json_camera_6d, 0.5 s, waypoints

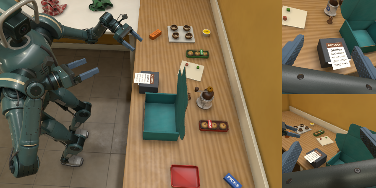R -200 -108 838, 81 -43 41, 57 40 -72, 110. L -25 -277 1209, 78 62 10, -45 66 -60, 90. Base. Camera 1054, 1 -59 -81
{"right": {"position": [-0.200, -0.108, 0.838], "rotation": [-0.146, -0.813, -0.564, 0.570, 0.397, -0.719], "gripper": 0.110}, "left": {"position": [-0.025, -0.277, 1.209], "rotation": [0.435, -0.420, -0.796, -0.450, 0.665, -0.596], "gripper": 0.090}, "base": [0.000, 0.000, 0.000]}

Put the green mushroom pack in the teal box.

{"right": {"position": [-0.200, -0.107, 0.839], "rotation": [-0.147, -0.812, -0.564, 0.571, 0.397, -0.719], "gripper": 0.110}, "left": {"position": [0.078, -0.241, 1.257], "rotation": [0.654, -0.369, -0.661, -0.201, 0.757, -0.622], "gripper": 0.083}, "base": [0.000, 0.000, 0.000]}
